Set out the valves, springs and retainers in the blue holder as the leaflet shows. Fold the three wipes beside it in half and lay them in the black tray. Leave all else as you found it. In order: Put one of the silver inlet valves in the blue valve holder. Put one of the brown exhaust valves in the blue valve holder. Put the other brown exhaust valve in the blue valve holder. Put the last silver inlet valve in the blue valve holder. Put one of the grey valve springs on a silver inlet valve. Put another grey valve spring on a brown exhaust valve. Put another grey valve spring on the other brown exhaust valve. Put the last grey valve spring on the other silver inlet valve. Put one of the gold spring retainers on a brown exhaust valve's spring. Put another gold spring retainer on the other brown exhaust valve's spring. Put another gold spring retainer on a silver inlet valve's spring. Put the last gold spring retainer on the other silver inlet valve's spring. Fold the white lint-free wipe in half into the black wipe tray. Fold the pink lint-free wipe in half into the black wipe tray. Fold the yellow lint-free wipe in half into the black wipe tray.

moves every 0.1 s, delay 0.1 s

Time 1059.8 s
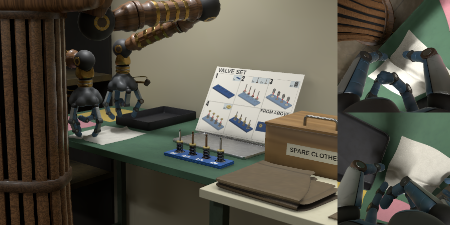C512 R446621821500600500413500451075t500453679i474500614m500547679r462500679e529507775 L412630783500600500426500567075t500547679i537500679m500453679r526500614e327553841

R499498499500484500500
R499499499500484500500
R499499499500486499500
R499498500501489499500
R499499500501494500500
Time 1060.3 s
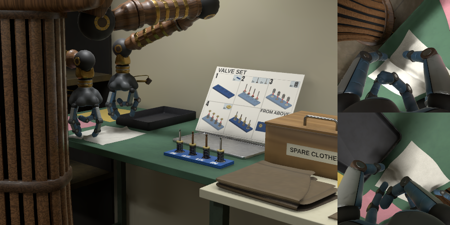C512 R446621821500600500432500427075t500453679i474500614m500547679r462500679e528504776 L412630783500600500426500567075t500547679i537500679m500453679r526500614e327553841

R499499499500498500500
hold
hold
Ri502500508r493500499
Ri504500511
Ri504500511r493500500
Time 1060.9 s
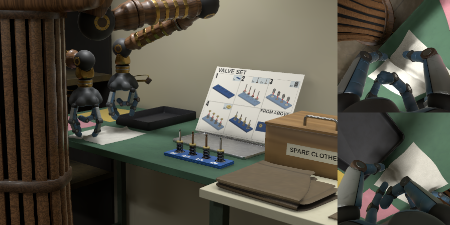C512 R446621821500600500433500425075t500453679i474500615m500547679r461500679e528504776 L412630783500600500426500567075t500547679i537500679m500453679r526500614e327553841

Ri505500510r495500500
Ri505500510
Ri506500510r498500500
Ri506500510
Ri507500510
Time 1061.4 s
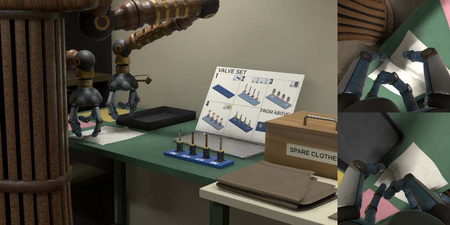C512 R446621821500600500433500425075t500453679i482500633m500547679r453500678e528504776 L412630783500600500426500567075t500547679i537500679m500453679r526500614e327553841

Ri507500510
Ri507500510
Ri508500509
Ri508500509
Ri509500509
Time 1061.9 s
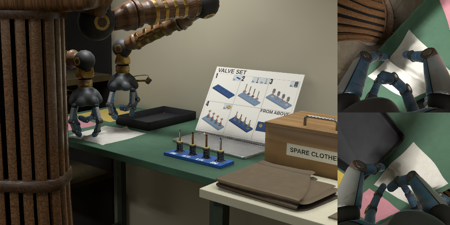C512 R446621821500600500433500425075t500453679i493500648m500547679r453500678e528504776 L412630783500600500426500567075t500547679i537500679m500453679r526500614e327553841

Ri509500509
Ri510500508
Ri510500508
Ri510500508
Ri511500507
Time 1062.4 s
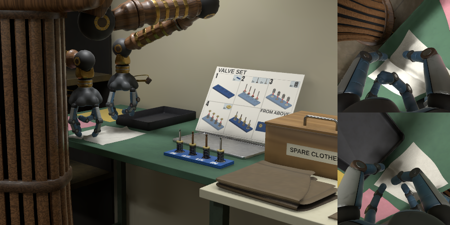C512 R446621821500600500433500425075t500453679i507500661m500547679r453500678e528504776 L412630783500600500426500567075t500547679i537500679m500453679r526500614e327553841

Ri511500507
Ri511500506
Ri512500506
Ri512500506
Rt500510501i512500505
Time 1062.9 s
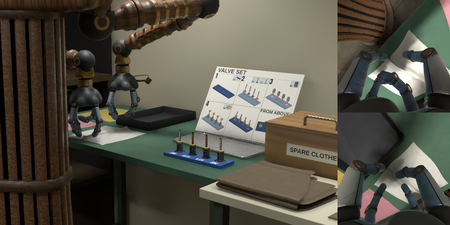C512 R446621821500600500433500425075t500453679i524500672m500547679r453500678e528504776 L412630783500600500426500567075t500547679i537500679m500453679r526500614e327553841

Rt500509502i513500505
Rt500510501i512500504
Rt500519493i511500503
Rt500522490i510500502
Rt500521490
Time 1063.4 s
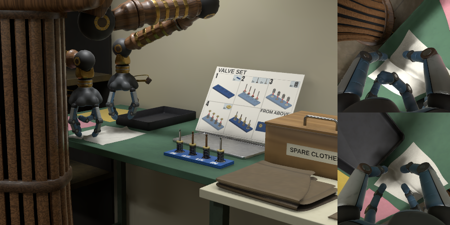C512 R446621821500600500433500425055t500472676i542500678m500547679r453500678e528504776 L412630783500600500426500567075t500547679i537500679m500453679r526500614e327553841

Rt500517492
Rt500515492
Rt500514492
Rt500514492
Rt500513492
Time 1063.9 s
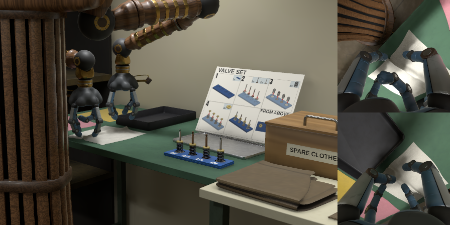C512 R446621821500600500433500425028t500500662i547500679m500547679r453500678e528504776 L412630783500600500426500567075t500547679i537500679m500453679r526500614e327553841

Rt500515485
Rt500515485
Rt500514485
Rt500513484
Rt500512483
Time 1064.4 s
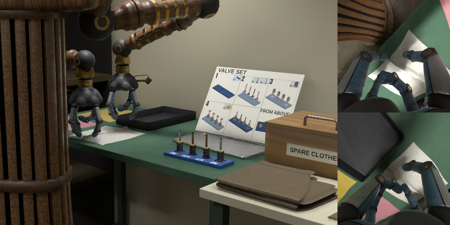C512 R446621821500600500433500425007t500521644i547500679m500547679r453500678e528504776 L412630783500600500426500567075t500547679i537500679m500453679r526500614e327553841

Rt500509487
Rt500505491
Rt500502494m500494501
Rt500501496
Rt500500496m500490498
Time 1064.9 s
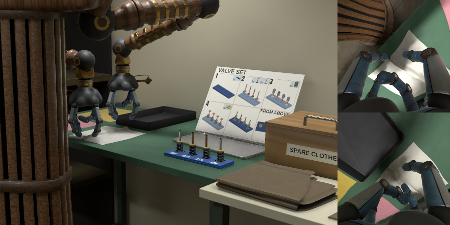C512 R446621821500600500433500425000t500534625i547500679m500547679r453500678e528504776 L412630783500600500426500567075t500547679i537500679m500453679r526500614e327553841

Rt500500498m500487496
Rm500487496
Rt500500501m500488495
Rm500488495
Rm500488494
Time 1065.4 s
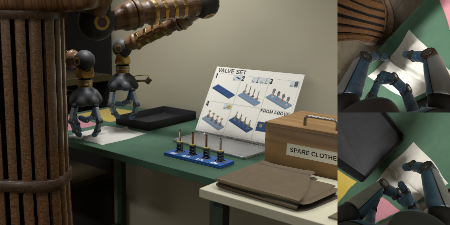C512 R446621821500600500433500425000t500534622i547500679m500528674r453500678e528504776 L412630783500600500426500567075t500547679i537500679m500453679r526500614e327553841

Rm500490495
Rm500490496
Rm500491496
Rm500491496
Rm500491496
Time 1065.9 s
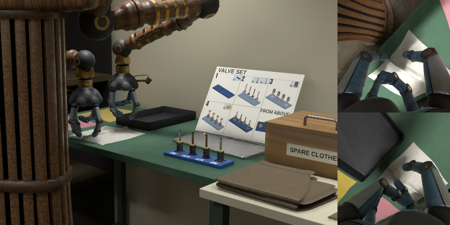C512 R446621821500600500433500425000t500534622i547500679m500512667r453500678e528504776 L412630783500600500426500567075t500547679i537500679m500453679r526500614e327553841

Rm500492496
Rm500492496
Rm500492495
Rm500492495
Rm500492495
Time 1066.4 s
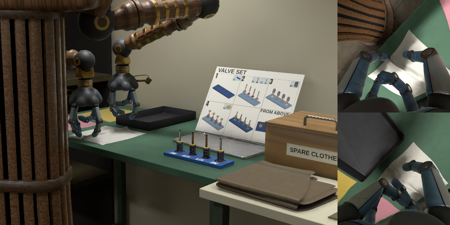C512 R446621821500600500433500425000t500534621i547500679m500504663r453500678e528504776 L412630783500600500426500567075t500547679i537500679m500453679r526500614e327553841

Rm500492495
Rm500492495
Rm500492495
Rm500492495
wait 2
Rm500492494
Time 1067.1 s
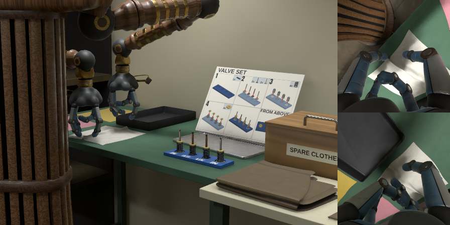C512 R446621821500600500433500425000t500533621i547500679m500502662r453500678e528504776 L412630783500600500426500567075t500547679i537500679m500453679r526500614e327553841

Rm500494499
Rt500501500m500490491
Rm500490491
Rt500501501m500490491
Rm500491491
Rm500491491
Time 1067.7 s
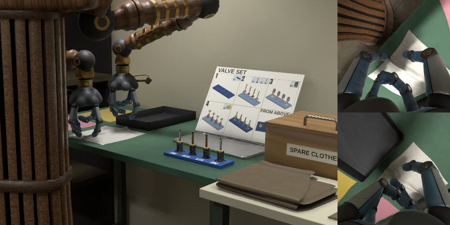C512 R446621821500600500433500425000t500533620i547500679m500500659r453500678e528504776 L412630783500600500426500567075t500547679i537500679m500453679r526500614e327553841

Rm500491491
Rt500501500m500491491
Rt500501499m500491491
Rm500491491
Rm500492491
Rt500501502m500492491
Rm500492491
Rt500501503m500492490
hold
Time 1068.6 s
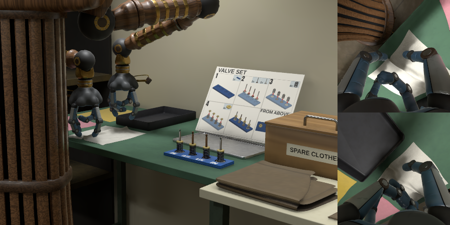C512 R446621821500600500433500425000t500533618i547500679m500495650r453500678e528504776 L412630783500600500426500567075t500547679i537500679m500453679r526500614e327553841

Rm500492491
Rt500501501m500492490
hold
Rm500493490
Rm500493490
R499500499t500501503m500493490
R499503499t500501504m500493490 L499500499
R499506499t500501505m500493490 L499501499
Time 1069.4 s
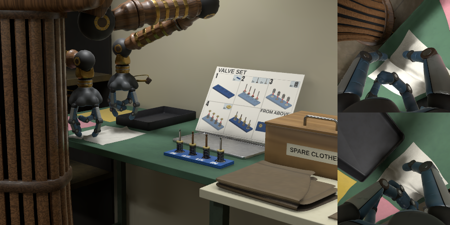C512 R446621821500600500433500425000t500534617i547500679m500494643r453500678e528504776 L412630783500600500426500567075t500547679i537500679m500453679r526500614e327553841

R499509499m500493490e498505504 L499502499
R499511498m500493490
R499512499t500499503m500493490 L499501500
R500511499 L499502500
R500509498 L499502499
